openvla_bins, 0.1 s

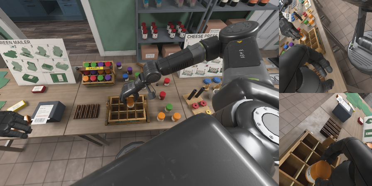R -54 43 591, -3 56 83, -99 11 -11, 34, tips 15 21 124, 24 71 126, 7 70 125, -11 43 56, -22 42 51. L -440 155 389, 0 56 83, -99 11 -7, 10, tips 15 -34 125, 24 -60 125, 6 -59 125, -10 -40 66, -21 -39 59. Base. Head -27 56. Camera 1458, 0 -56 -83

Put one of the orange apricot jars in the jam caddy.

128 128 127 128 128 128 51 128 128 128 128 128 128 128 128 128 128 128 128 128 128 128 128 128 128 128 128 128 27 128 128 128 128 128 128 128 128 128 128 128 128 128 128 128 128 128 128 128 128
